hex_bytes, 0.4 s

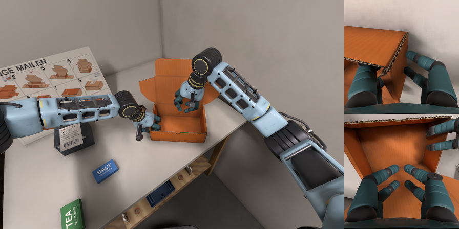R 49 429 429, -23 96 15, -96 -25 12, 8, tips 18 -12 130, 19 12 130, -19 13 130, -19 -12 130. L -86 534 401, 28 92 27, -96 27 9, 10, tips 18 15 128, 19 -11 127, -19 -12 128, -19 11 127. Base. Head -6 48. Camera 566, 0 75 67, 100 0 0

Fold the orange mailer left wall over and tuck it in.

80F9298584987C48D9EC98007D481680084A8248008418248007B5824800800800800800800E7880080A80D800800800800800800800800800800800800800800
